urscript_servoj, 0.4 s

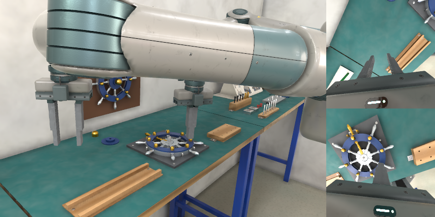R joints 104 -2 -112 104 -81 65 -51, 463 113 833, 1 0 -100, -47 -88 -1, 0. L joints 107 68 -110 95 96 -85 -17, 574 514 893, 0 0 -100, -67 -74 0, 48. Torso joints 620. Base. Camera -37 809 1186, 65 -71 -29, -73 -68 4
servoj([1.8193, -0.0271, -1.9519, 1.8237, -1.4213, 1.1392, -0.8840]) # right
rq_move(255) # right
servoj([1.8670, 1.1896, -1.9235, 1.6551, 1.6683, -1.4805, -0.2949]) # left
rq_move(159) # left
set_torso([0.620])
set_base([0.000, 0.000, 0.0000])

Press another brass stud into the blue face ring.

servoj([1.8254, -0.0383, -1.9375, 1.8201, -1.4026, 1.1485, -0.8817]) # right
servoj([1.8697, 1.1899, -1.9223, 1.6553, 1.6696, -1.4839, -0.2950]) # left
set_torso([0.618])
set_base([0.000, 0.000, 0.0002])
